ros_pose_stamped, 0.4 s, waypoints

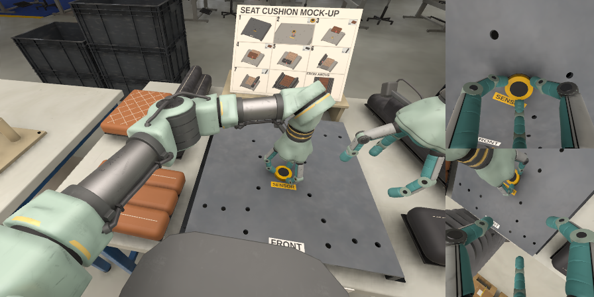R 404 -245 212, 0 29 -96, 1 -96 -29, 100, tips 0 -58 146, 50 29 147, -50 29 147. L 491 -110 51, 2 0 -100, 83 -55 2, 43, tips 0 28 146, 26 -15 146, -25 -15 146. Base. Head 9 46. Camera 105 10 523, 68 11 -72, 16 -99 0
right_pose: {position: {x: 0.4036, y: -0.2447, z: 0.2118}, orientation: {x: -0.989, y: -0.003, z: -0.002, w: 0.149}}
right_gripper: {position: 0.0999}
right_thumb: {thumb_x: 0.0000, thumb_y: -0.0580, thumb_z: 0.1463}
right_index: {index_x: 0.0502, index_y: 0.0289, index_z: 0.1466}
right_middle: {middle_x: -0.0504, middle_y: 0.0288, middle_z: 0.1470}
left_pose: {position: {x: 0.4913, y: -0.1103, z: 0.0507}, orientation: {x: 0.880, y: 0.474, z: 0.011, w: 0.004}}
left_gripper: {position: 0.0428}
left_thumb: {thumb_x: 0.0000, thumb_y: 0.0282, thumb_z: 0.1461}
left_index: {index_x: 0.0263, index_y: -0.0153, index_z: 0.1460}
left_middle: {middle_x: -0.0253, middle_y: -0.0154, middle_z: 0.1458}
base: {forward: 0.0000, left: 0.0000, turn_left: 0.000}
head: {pan: 0.159, tilt: 0.800}

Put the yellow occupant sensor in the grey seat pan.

right_pose: {position: {x: 0.4037, y: -0.2448, z: 0.2119}, orientation: {x: -0.989, y: -0.003, z: -0.002, w: 0.148}}
right_gripper: {position: 0.0998}
right_thumb: {thumb_x: 0.0000, thumb_y: -0.0576, thumb_z: 0.1467}
right_index: {index_x: 0.0503, index_y: 0.0284, index_z: 0.1460}
right_middle: {middle_x: -0.0506, middle_y: 0.0291, middle_z: 0.1470}
left_pose: {position: {x: 0.4913, y: -0.1106, z: 0.0502}, orientation: {x: 0.880, y: 0.474, z: 0.012, w: 0.004}}
left_gripper: {position: 0.0496}
left_thumb: {thumb_x: 0.0000, thumb_y: 0.0327, thumb_z: 0.1464}
left_index: {index_x: 0.0299, index_y: -0.0170, index_z: 0.1466}
left_middle: {middle_x: -0.0284, middle_y: -0.0173, middle_z: 0.1461}
base: {forward: 0.0001, left: 0.0000, turn_left: 0.000}
